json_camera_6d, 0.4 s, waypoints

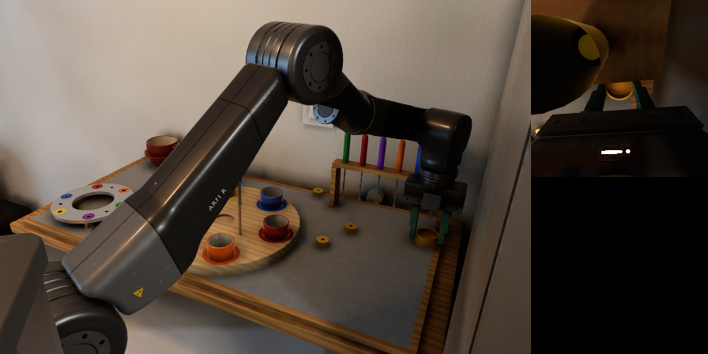R 335 118 874, 1 91 42, 89 19 -42, 45. Base. Camera 511, -1 -91 -42
{"arm": {"position": [0.335, 0.118, 0.874], "rotation": [0.456, -0.379, 0.805, 0.890, 0.186, -0.416], "gripper": 0.045}, "base": [0.000, 0.000, 0.000]}

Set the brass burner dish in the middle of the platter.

{"arm": {"position": [0.305, 0.090, 0.866], "rotation": [0.462, -0.374, 0.804, 0.887, 0.191, -0.421], "gripper": 0.041}, "base": [0.000, 0.000, 0.000]}
